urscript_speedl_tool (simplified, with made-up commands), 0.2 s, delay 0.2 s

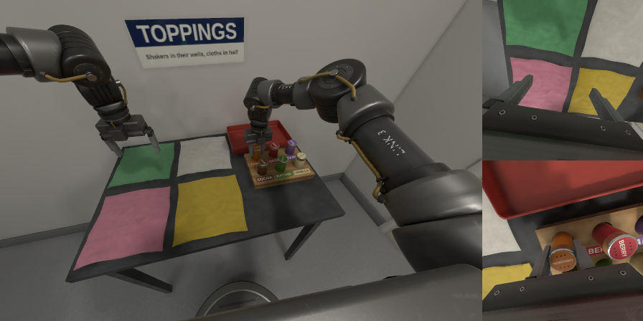R 70 501 541, 0 100 0, 97 0 23, 41. L -343 364 397, 0 100 0, 99 0 15, 110. Base. Head -9 46. Camera 569, 0 72 70, 100 0 0

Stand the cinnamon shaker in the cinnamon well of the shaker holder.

right: speedl(in_tool([0.000, -0.001, -0.007, 0.00, 0.00, 0.00]), a=5)
right: rq_move(182)
left: speedl(in_tool([0.000, 0.000, 0.000, 0.00, 0.00, 0.00]), a=5)
left: rq_move(0)
set_base([0.000, 0.000, 0.00])
set_head([0.00, 0.00])
